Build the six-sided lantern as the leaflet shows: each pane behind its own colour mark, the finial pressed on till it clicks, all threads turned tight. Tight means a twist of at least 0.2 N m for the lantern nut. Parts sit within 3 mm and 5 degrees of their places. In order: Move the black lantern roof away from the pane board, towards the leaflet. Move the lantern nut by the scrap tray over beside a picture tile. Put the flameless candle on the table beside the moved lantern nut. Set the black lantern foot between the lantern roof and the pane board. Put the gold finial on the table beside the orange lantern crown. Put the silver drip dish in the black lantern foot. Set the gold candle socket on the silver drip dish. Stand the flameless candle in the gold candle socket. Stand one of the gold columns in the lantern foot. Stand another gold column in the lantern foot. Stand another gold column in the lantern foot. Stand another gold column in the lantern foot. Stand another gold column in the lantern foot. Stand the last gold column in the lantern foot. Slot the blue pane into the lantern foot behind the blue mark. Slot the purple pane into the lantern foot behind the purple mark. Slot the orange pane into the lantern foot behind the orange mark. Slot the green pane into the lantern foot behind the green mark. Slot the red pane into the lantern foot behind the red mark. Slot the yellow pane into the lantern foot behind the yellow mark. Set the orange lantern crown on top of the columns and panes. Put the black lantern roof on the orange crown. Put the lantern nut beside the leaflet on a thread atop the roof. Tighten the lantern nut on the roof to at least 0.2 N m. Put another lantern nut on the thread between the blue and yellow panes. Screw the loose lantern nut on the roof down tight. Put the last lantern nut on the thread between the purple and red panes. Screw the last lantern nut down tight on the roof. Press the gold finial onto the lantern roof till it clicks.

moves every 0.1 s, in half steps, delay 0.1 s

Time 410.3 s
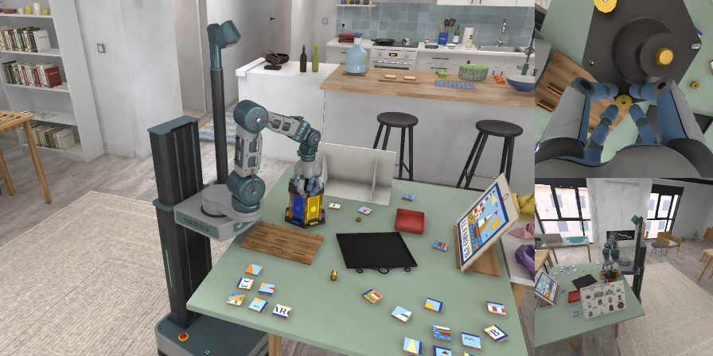C527 R540706627501599510587504451028t500477657i523500657m500524658r476500658e484609585

Rt500502500i495500500m500495500r505500500
Rt500498500i500500499m500497500r499500500
Rt500510496i486500493m500487494r512500494
Rt500518491i474500485m500476486r524500486
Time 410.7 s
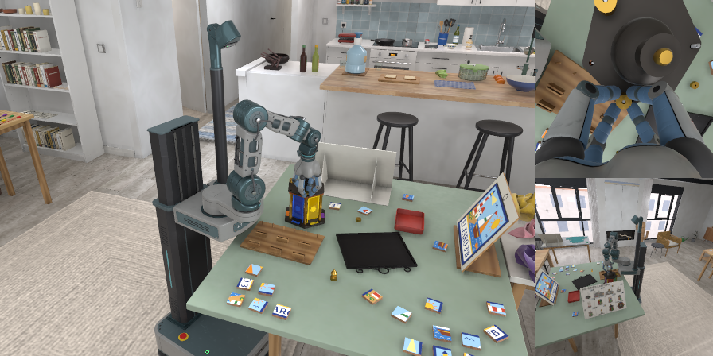C527 R540706627501599510587504451020t500480658i519500658m500519658r480500657e484609585

Ri476500486
R500498500500504500500t500513493i480500489m500481489r518500490
R500498500501524502500t500514492i478500487m500479487r521500488
R500500500500544504500t500516491i475500485m500477485r523500486
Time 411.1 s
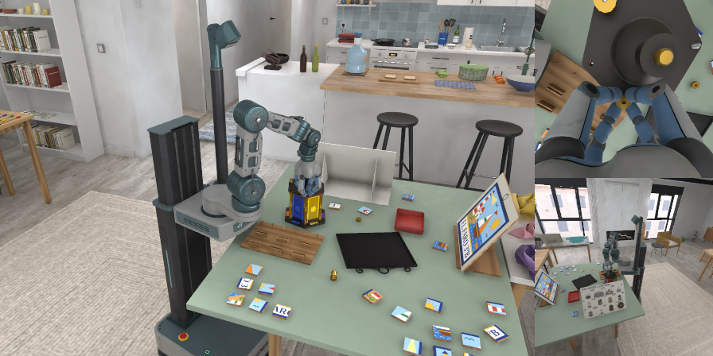C527 R540706627501599510585504448015t500483657i516500657m500517657r482500656e484609585

R500500500501552506500t500518490i474500484m500475484r525500485
R500500500501554506500i473500483
R500500500501552506500t500519489i472500482m500473483r527500484
R500500500500550504500
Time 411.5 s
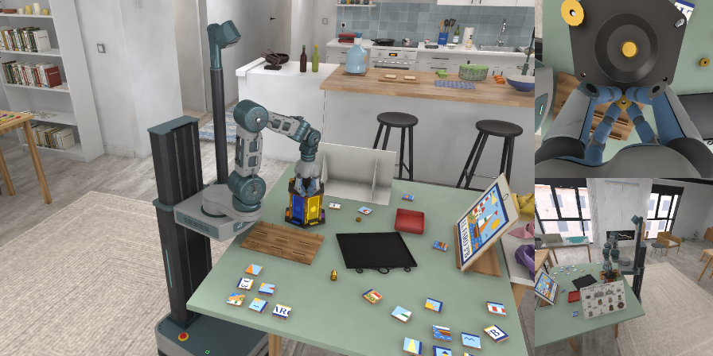C527 R540706627501599510560508420017t500482657i517500657m500518657r481500657e484609585

R500500500500546504500
R499500498502540504500t500515492i477500487m500478488r522500488
R499500498502524504500t500505497i492500496m500492496r508500496
Rt500499500i501500500m500501500r499500500
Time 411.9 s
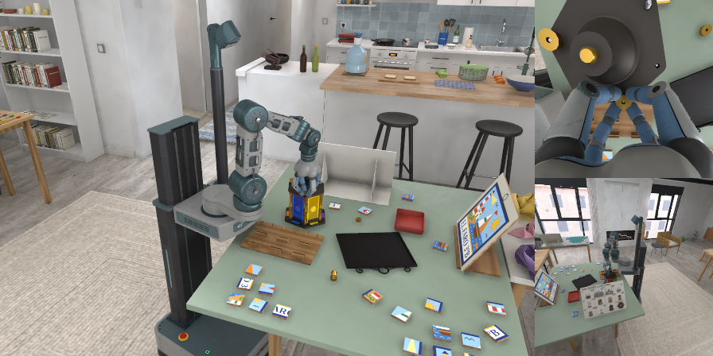C527 R540706627502599510533509406018t500481657i518500657m500519657r481500657e484609585

R498500501t500497500i503500500m500503500r497500500
Rt500496500i504500500m500505500r495500500
Rt500494500i506500500m500506500r494500500
R500500500t500496500m500505500r497500500
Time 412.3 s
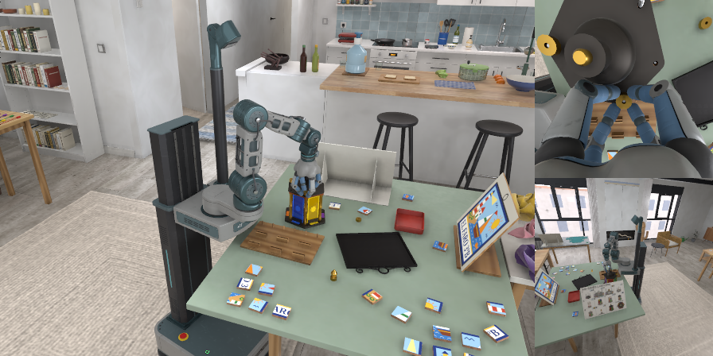C527 R539706627501599510531510405027t500477657i522500658m500523657r477500657e484609585

Rm500502500
R500500500499494498500i501500500
R500500500500460496500
R500500500500422491500
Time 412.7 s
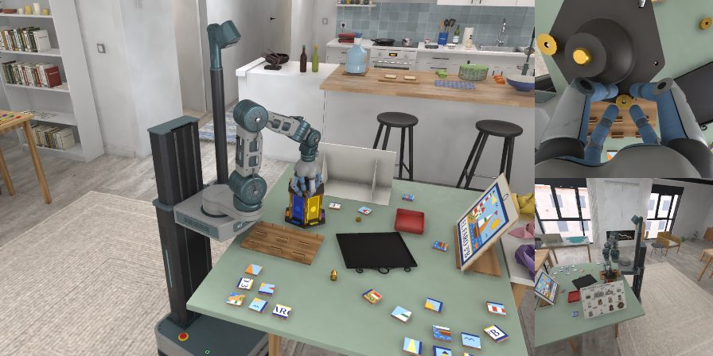C527 R539706627501599510536509407033t500474657i526500658m500526657r474500657e484609585

R502500499499406489500
R500500500500410491500
R500500500499442494500
R500500500499478498500
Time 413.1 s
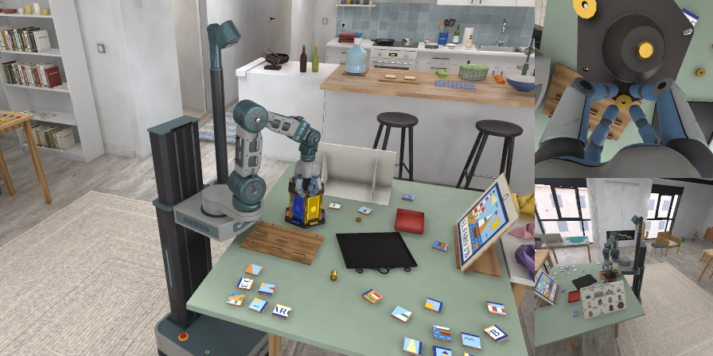C527 R540706627501599511585505447033t500474657i526500658m500526657r474500657e484609585

hold
Rt500506500i495500500m500495500r505500500
Rt500510500m500489500r510500500
Rt500505500i495500500
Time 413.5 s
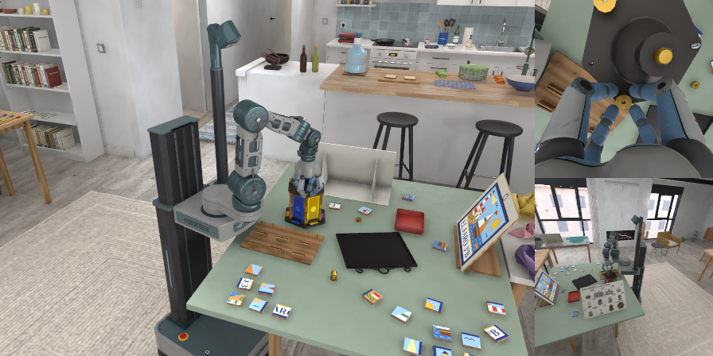C527 R540706627501599510587504450027t500477657i523500658m500524657r477500657e484609585

Rt500499500i495500500m500495500r501500500
Rt500498500i495500500m500502500r498500500
Rt500507497i493500496m500492496r508500496
Rt500516493i481500489m500479489r522500489
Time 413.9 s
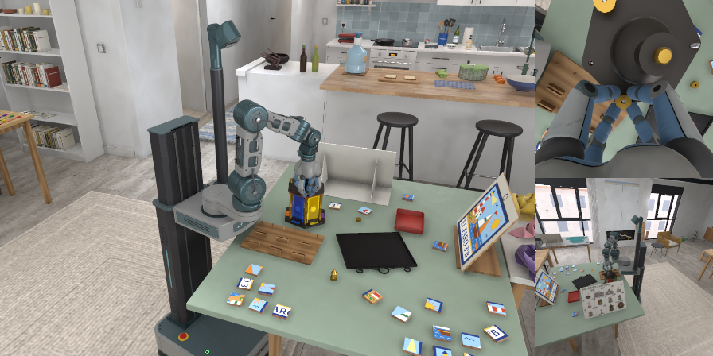C527 R540706627501599510587504450021t500479658i519500658m500519658r480500658e484609585

Rt500518491i478500486m500475486r526500486
R500500500500504500500t500515493i480500488m500478487r522500488
R500498500501522502500t500516491i478500486m500476485r524500486
R500498500500542504500t500518490i475500484m500473483r527500484
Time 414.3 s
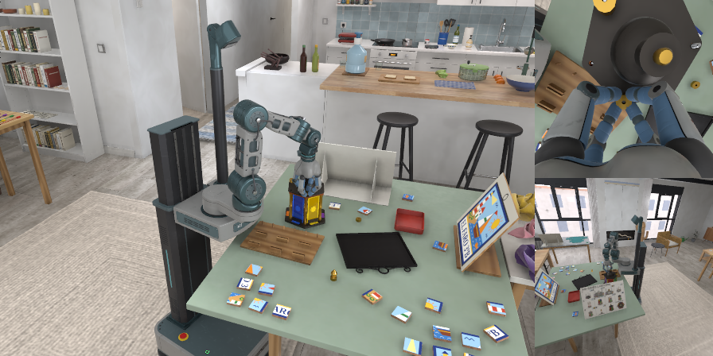C527 R540706627501599510585504448016t500482657i518500657m500517657r482500657e484609585

R500500500501554506500t500520489i473500483m500471482r529500482
R500500500501556506500
R500500500500554504500t500520489
R500500500500550504500i473500483r529500482
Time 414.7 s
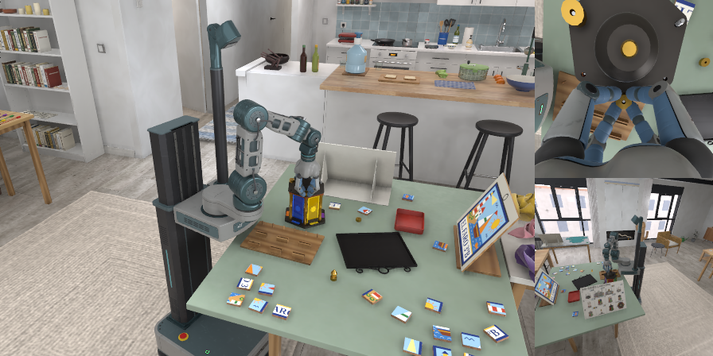C527 R540706627501599510560508420017t500482657i518500657m500518657r482500657e484609586

R500500500502546504500e501502493
R500500500502540504500t500515492i480500488m500477487r523500487
R498500501502524504500t500505498i493500497m500492497r508500497
R500500500501510502500t500499500i501500500m500501500r499500500
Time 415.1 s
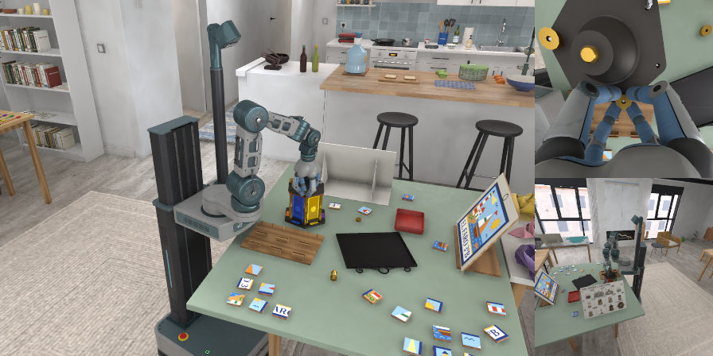C527 R540706626501600510534509406018t500481657i519500657m500519658r481500658e485609585

Rt500497500i503500500m500502500r497500500
Rt500496499i505500499m500504499r496500499
Rt500495499i506500500m500506499r494500499
Rt500496500i504500500m500506499r496500499
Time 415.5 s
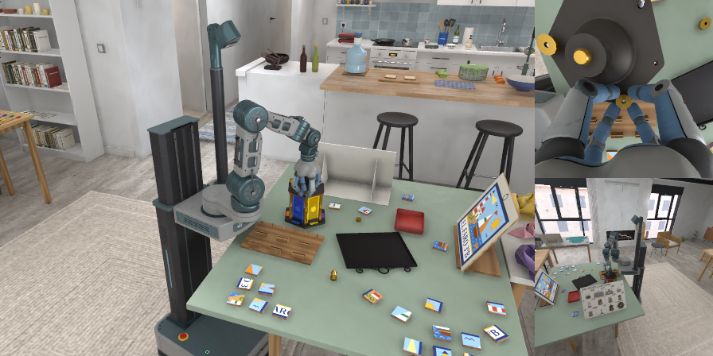C527 R540706627501599510531509406026t500477657i523500657m500522658r477500658e484609585

Rm500503500r498500500
R500500500500494500500
R500500500500460496500
R500500500500424491500
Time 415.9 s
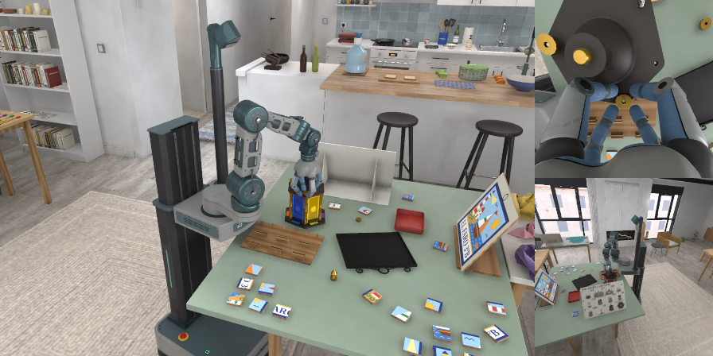C527 R540706626501599510536509407033t500474657i526500657m500527657r474500657e484609585

R498500501500406491500
R498500501500408491500
R500500500499442494500
R500500500499478498500
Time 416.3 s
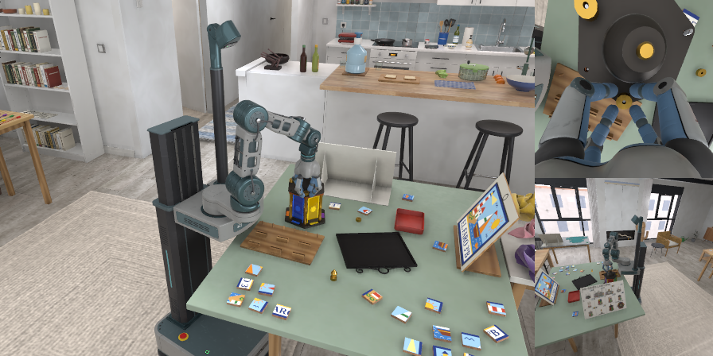C527 R539706627501599511585505447033t500474657i526500657m500526657r474500657e484609584

hold
Rt500505500i495500500m500494500r506500500
Rt500503500i498500500m500497499r503500499
Rt500509496i486500494m500485493r515500493
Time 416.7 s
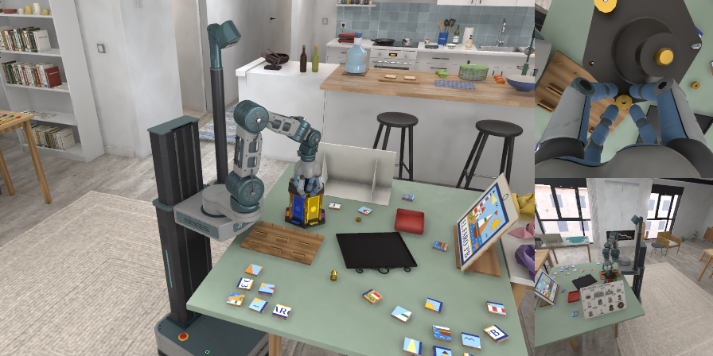C527 R539706627501599510587504451028t500476657i524500657m500524657r476500657e485609585

Rt500504500i497500500m500496500r504500500
Rt500500501i503500501m500503501r497500501
Rt500506497i490500495m500490495r511500495
Rt500515491i476500486m500475485r525500485
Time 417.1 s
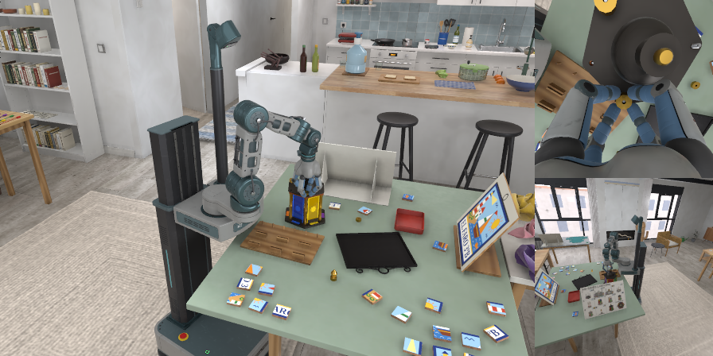C527 R539706627501599510587504451024t500479657i522500657m500522657r478500657e485609585

Rt500515491i475500486m500474485r526500485
R500498500500504500500i478500487m500476486r524500486
R500498500501524502500t500515492i475500485m500473484r527500484
R500498500502544504500t500518490i472500482m500470481r530500481
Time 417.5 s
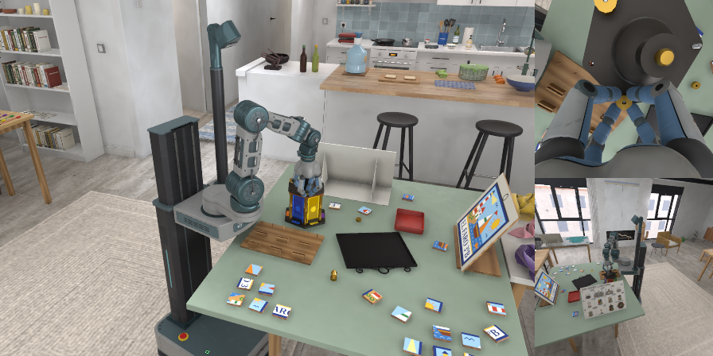C527 R539706627501599510586505448020t500481655i519500655m500520656r480500656e485609585

R500498500500554504500t500519489i470500481m500468479r531500479
R500498500500552504500
R499498498500540504500r532500479
R499498498502524504500
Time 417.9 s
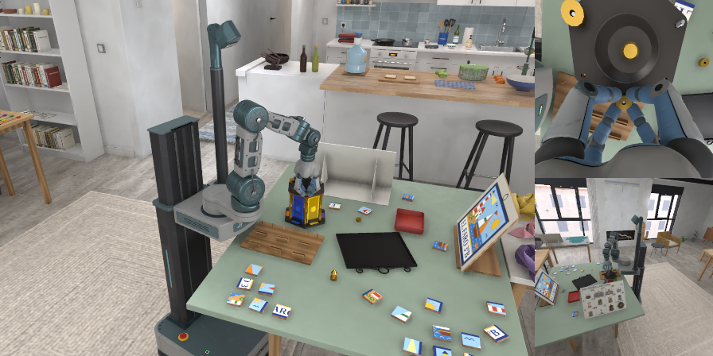C527 R540706627501599510561507421018t500482655i518500655m500519655r481500655e484609585

R500498500501518502500
R500498500501516502500t500518490r530501480
R500498500501516502500
R500498500501518502500
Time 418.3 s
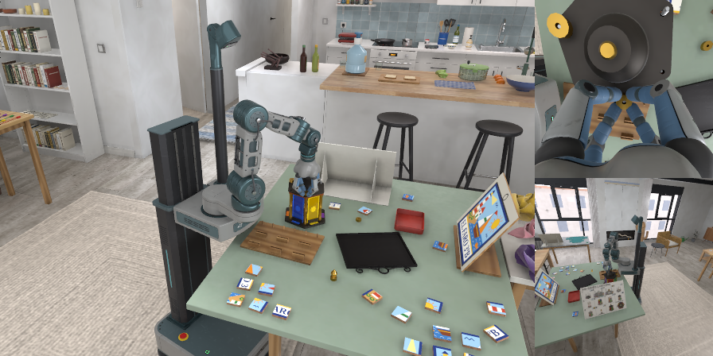C527 R539706627501599510550508414018t500482655i518500655m500519655r482500655e484609585

R500498500501528502500
R500498500500534504500t500513493i478500487m500477486r523501486
R500498500499524503500t500505498i492500496m500492496r508500496
Rt500499500i501500500m500501500r499500500
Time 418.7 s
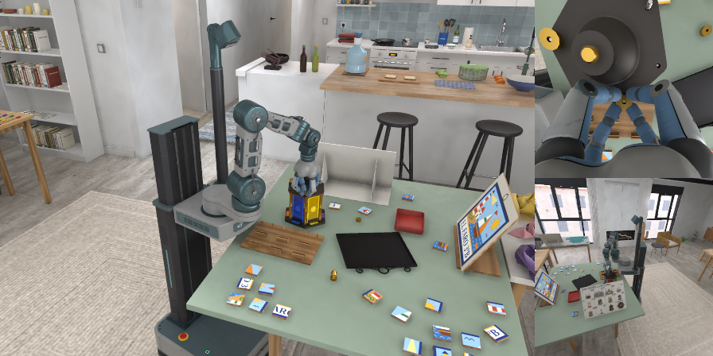C527 R539706627501599510533509406018t500482655i519500655m500519655r482500655e484609585

Rt500498500i502500500m500502500r498500500
hold
hold
R500500500502494499500
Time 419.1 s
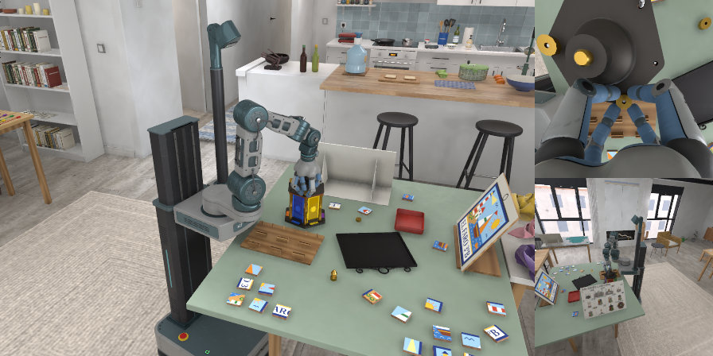C527 R540706627501600510531509405023t500479655i521500656m500522656r479500656e484609585

R500500500501460497500
R500500500499424494500
R500500500499406489500
R500500500499408489500
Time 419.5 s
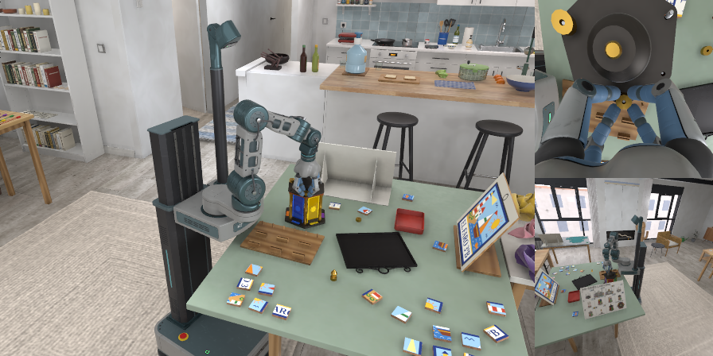C527 R540706627501599510571507430024t500479655i521500656m500522656r478500656e484609585

R500500500499442494500
R500500500499478498500r502500499
hold
Rt500496502i498500502m500498502r496500502
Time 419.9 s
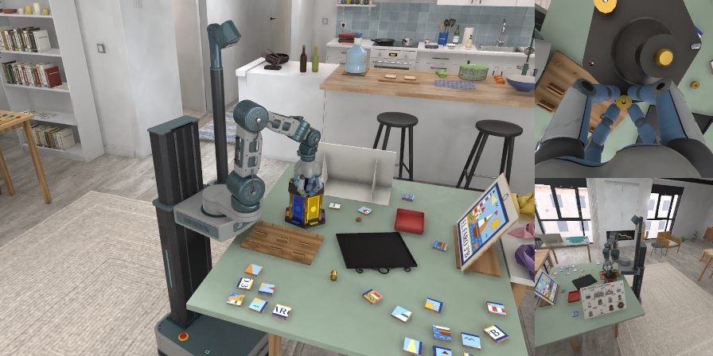C527 R539706627501599510587504451024t500479655i521500656m500522656r479500655e484609585

Rt500499501i499500500m500499500r501500500
Rt500506498i489500495m500489495r511500496
Rt500514493i479500488m500479488r522500489
Rt500518490i473500483m500473483r528500483
Rt500513493i477500486m500477486r523500486
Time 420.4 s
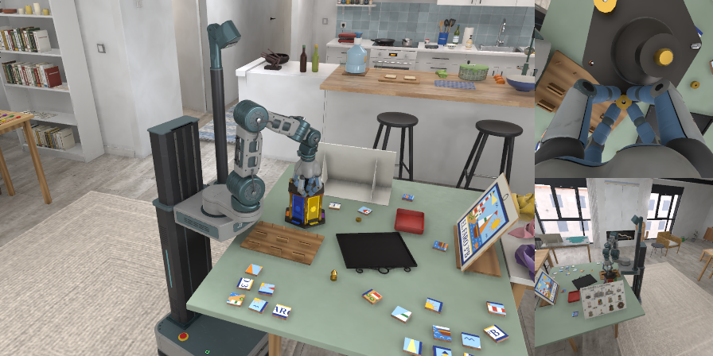C527 R540706627501599510587504451019t500481655i519500655m500519655r481500655e484609585

R500498500500504500500t500515492i474500484m500474484r526500484
R500498500501524502500t500517490i471500480m500471481r529500481
R500498500502544504500
R500498500501554506500
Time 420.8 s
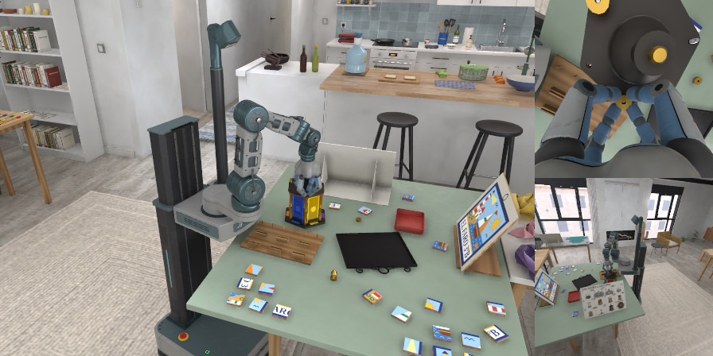C527 R540706627501599510578505438019t500481655i519500655m500519655r481500655e484609585

R500498500501554506500i471500481
R500498500502540504500
R500498500501526502500
R500500500500496500500
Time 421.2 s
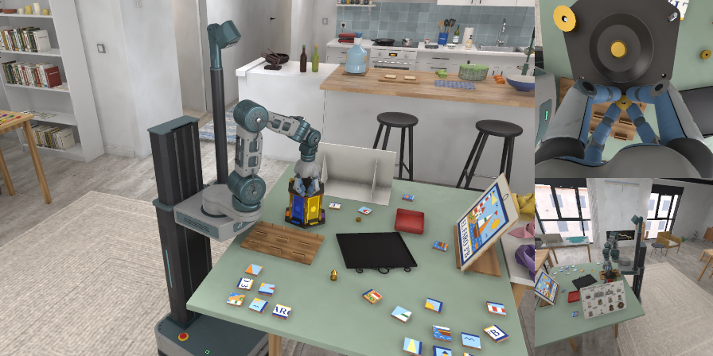C527 R540706627501599510558508419019t500481655i519500655m500519655r480500655e484609585

hold
hold
R500500500500502500500
hold
Rt500512494i479500488m500479488r522500488
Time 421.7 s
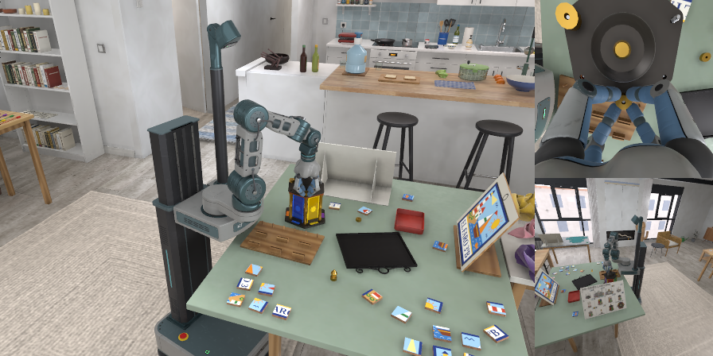C527 R540706627501600510563507423019t500481655i519500655m500519655r480500655e485609585

Rt500504498i494500497m500494497r507500497
R500498500500504500500t500499500i501500500m500501500r499500500
R498492501494510501500
R498486501488514502500
R499482503486514503500
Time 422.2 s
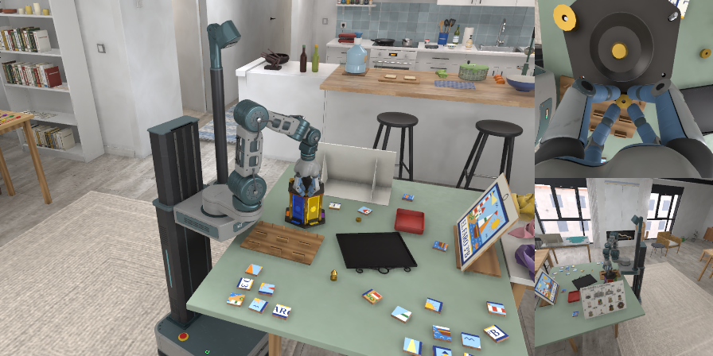C527 R540704627501600505559504419023t500479655i521500656m500521656r479500656e485609586

R499480503489512501500t500501500
R498466501494506501500t500498501i503500501m500502501r498500501
R497444499t500496502i504500502m500504502r497500502
R499422498t500496502i505500502m500504502r496500502
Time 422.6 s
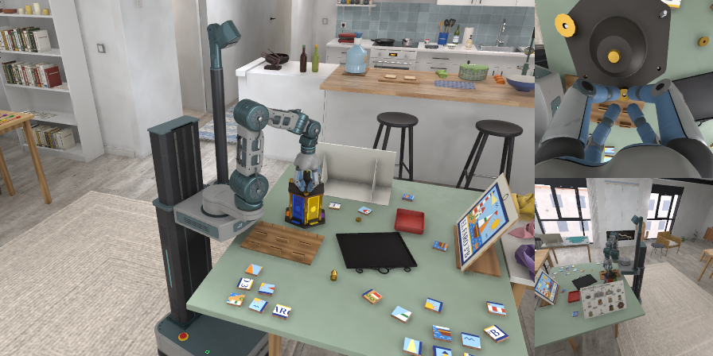C527 R539696627500600500554500416025t500478656i522500656m500522656r478500656e484609586

R503414501t500493501i507500501m500507501r493500501
R513430502t500494501
R527456503498496501500
R552494508498490501500
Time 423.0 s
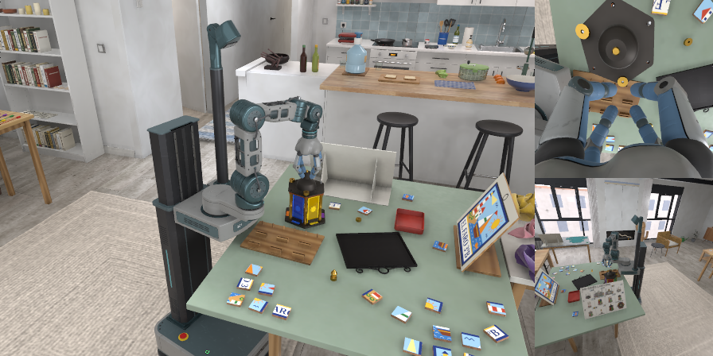C527 R542682627500600500555500417038t500471657i528500657m500528657r471500657e483609586

R575524511500482500500
R585548513500476500500
R586560512500470500500i501500500
R586566512499468498500m500501500
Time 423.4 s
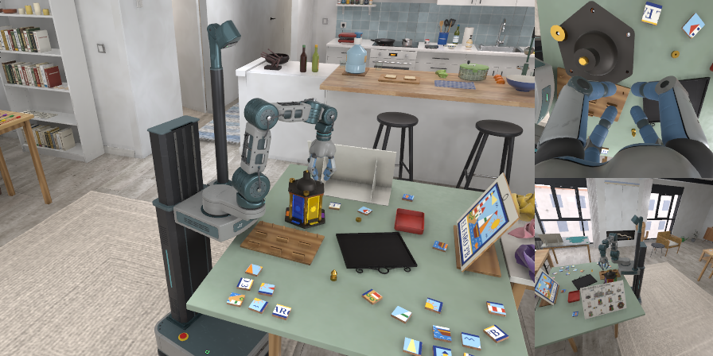C527 R559690629499600500568501427039t500471657i529500657m500529657r471500657e498611595

R585568513501466497500
R582572512501466497500
R579576511501468497500
R575580511501468497500
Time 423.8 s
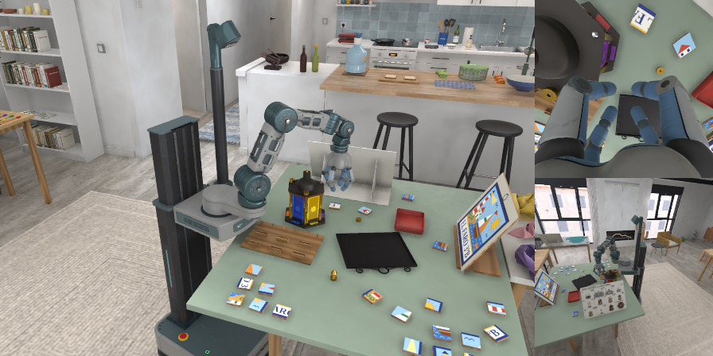C527 R576705632499600500584501445040t500471657i530500657m500530657r471500657e515618603

R570582511501466497500
R567586509501466497500
R567588509501468497500
R565586510501474497500
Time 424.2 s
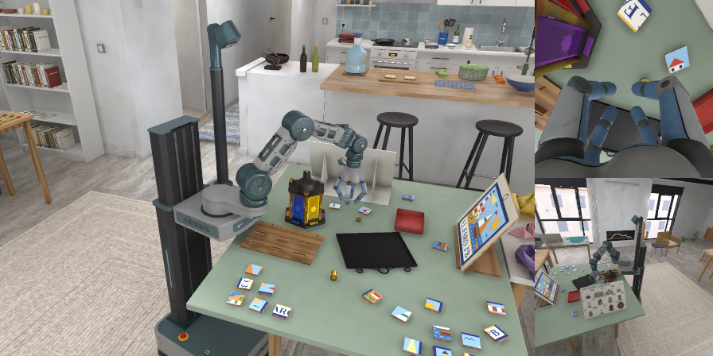C527 R591723634499600500594501467040t500471657i530500657m500530657r471500657e530629609

R558580509501482497500
R541564507501490497500
R524546503
R512522500
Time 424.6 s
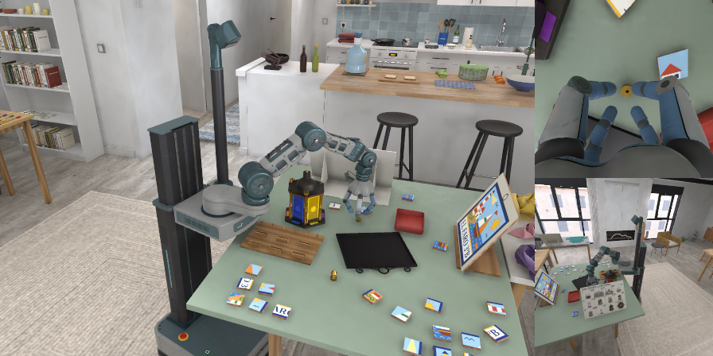C527 R600737635499600500597501475040t500471657i530500657m500530657r471500657e540640613

hold
hold
R498502501
R498516501e501512497
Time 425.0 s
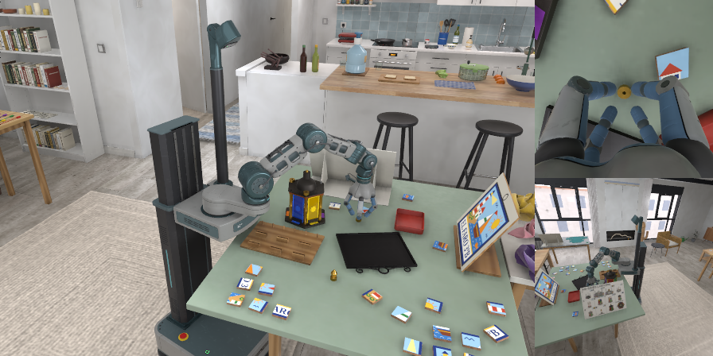C527 R601738635500600500597500475040t500471657i530500657m500530657r471500657e540640613

R499530503
R498534501
R498528501
R500516500
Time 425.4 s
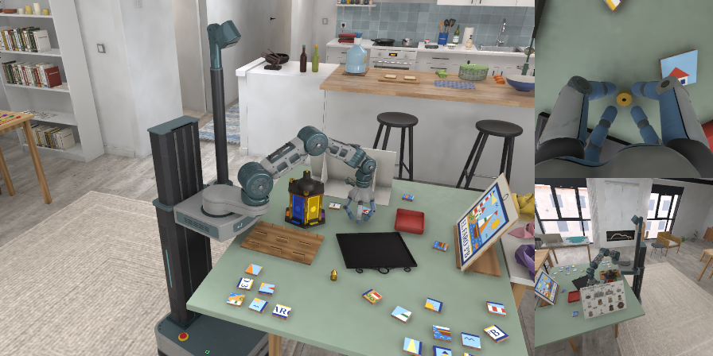C527 R600745636500600500597500475040t500471657i530500657m500530657r471500657e542644613

hold
hold
Rt500506500i495500500m500495500r505500500
Rt500512500i489500500m500489500r511500500
Rt500512500i489500500m500489500r511500500
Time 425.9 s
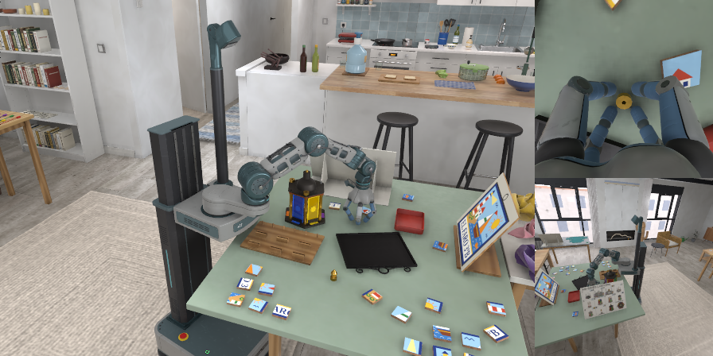C527 R600745636500600500597500475034t500474658i527500657m500527657r473500657e542644614

Rt500505500i490500500m500490500r507500500
Ri498500500m500501500r501500500
Rt500505498i495500497m500494497r506500497
Rt500509496i490500494m500489494r512500494
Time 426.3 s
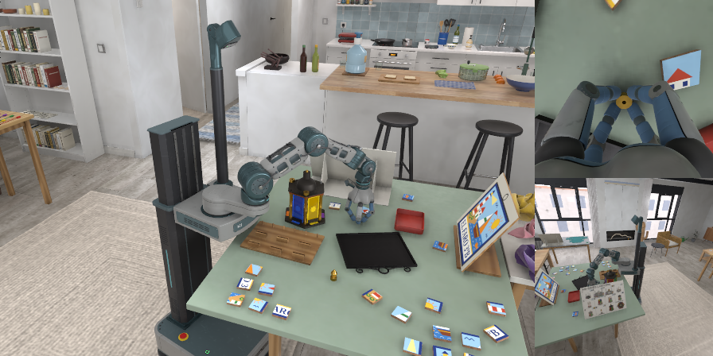C527 R600745636500600500597500475023t500480658i521500658m500522658r479500658e542644613

Rt500511494i485500492m500484492r516500492
hold
hold
R498494501
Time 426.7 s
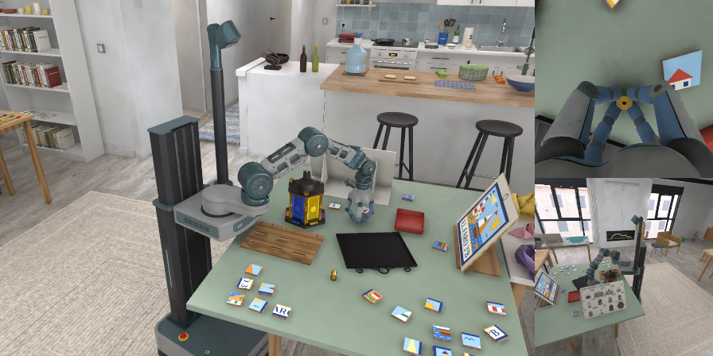C527 R600745636500600500597500475019t500482657i519500657m500521657r481500657e542644613

R490476503t500509496
R481454506
R465432515500498500500
R450420521500496500500
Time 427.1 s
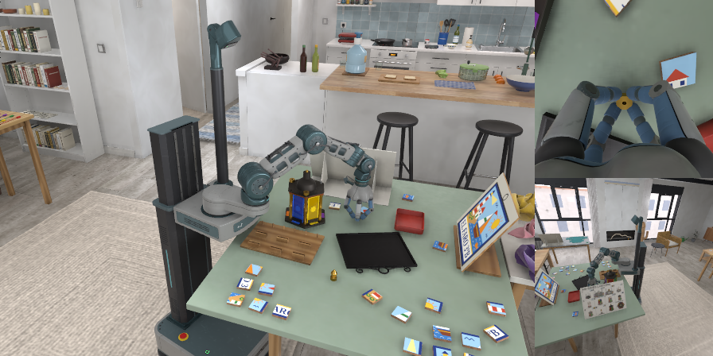C527 R598739637500600500597500475019t500482657i519500657m500520657r481500657e537638613

R442414523500496500500
R440412524498496501500
R443412525499496503500
R443412525499496503500
